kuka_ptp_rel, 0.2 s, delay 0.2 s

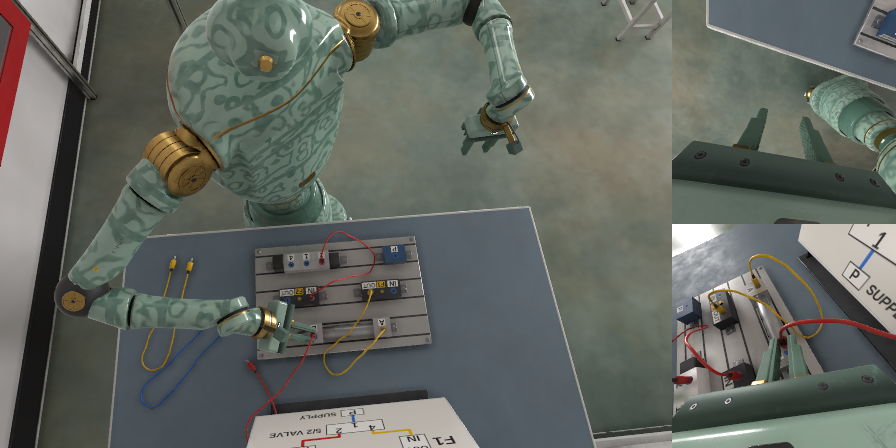R joints 17 75 -38 124 56 -32 25, 450 -272 902, 62 45 -64, 59 -81 0, 12. L joints 87 70 -75 116 129 -118 -130, 420 342 1020, 1 0 -100, -58 -81 0, 46. Torso joints 331. Base. Camera 535 -291 1904, -23 25 -94, 70 72 2

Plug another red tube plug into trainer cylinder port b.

R: PTP_REL {A1 -0.27, A2 -0.59, A3 -0.24, A4 -0.62, A5 -0.52, A6 0.35, A7 -0.40}
R: GRIP(0.0)
